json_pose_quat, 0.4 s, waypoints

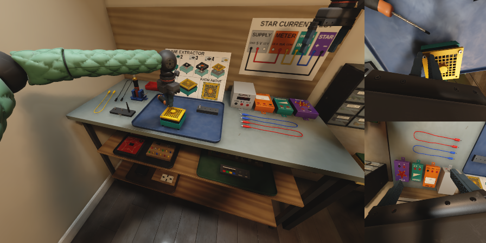R 672 -586 1146, 0 0 -100, 0 100 0, 110. L 770 -12 885, 0 0 -100, -74 -67 0, 14. Camera 147 -13 1260, 78 -8 -62, -11 -99 0
{"right": {"position": [0.672, -0.586, 1.146], "rotation": [0.001, 0.000, -1.000, 0.000], "gripper": 0.110}, "left": {"position": [0.770, -0.012, 0.885], "rotation": [0.000, -0.915, 0.404, 0.001], "gripper": 0.014}}

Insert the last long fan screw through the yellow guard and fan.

{"right": {"position": [0.671, -0.586, 1.146]}, "left": {"position": [0.780, -0.058, 0.901], "rotation": [0.001, -0.998, 0.061, 0.002], "gripper": 0.017}}
